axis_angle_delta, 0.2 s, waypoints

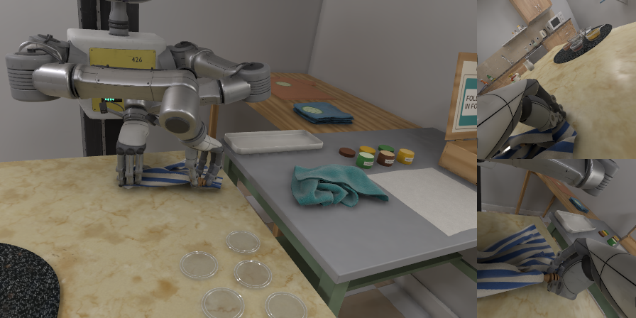R 652 62 797, 0 0 -100, -45 89 0, 14, tips 16 33 135, 30 60 136, 8 66 137, -11 55 131. L 573 -101 775, 16 -6 -99, -93 31 -17, 0, tips 19 -52 132, 28 -56 136, 6 -52 133, -11 -51 132. Base. Camera 1363 -284 1245, -76 48 -44, 48 87 13

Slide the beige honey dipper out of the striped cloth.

right position: -2.8 0.0 0.0; rotation: 0.25 0.97 0.03 0.3; gripper: 0.1; thumb: 0.3 2.9 -1.0; index: -0.8 -1.5 -0.6; middle: -0.1 -1.3 -0.5; ring: 0.0 0.0 0.0
left position: -3.0 0.0 -0.7; rotation: 0.62 0.78 0.06 0.8; thumb: 0.1 -1.2 -0.6; index: -0.6 1.4 -0.6; middle: 0.0 0.2 -0.1; ring: 0.0 0.0 0.0
base: 2.7 0.0 0.0
